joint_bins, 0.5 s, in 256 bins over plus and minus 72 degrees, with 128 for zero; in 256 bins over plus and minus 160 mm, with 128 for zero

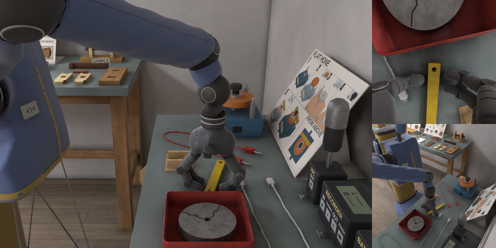R joints 129 34 -126 113 -66 24 -9, 711 -194 2, 0 -1 -100, -99 12 0, 39, tips 0 -32 159, 15 30 160, -15 30 159. Torso joints 466. Base. Camera 773 -1031 538, -14 91 -39, 99 15 0

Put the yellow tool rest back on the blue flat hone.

128 128 128 128 128 128 127 43 128 133 128 128 121 128 128 121 128 128 128 128 128
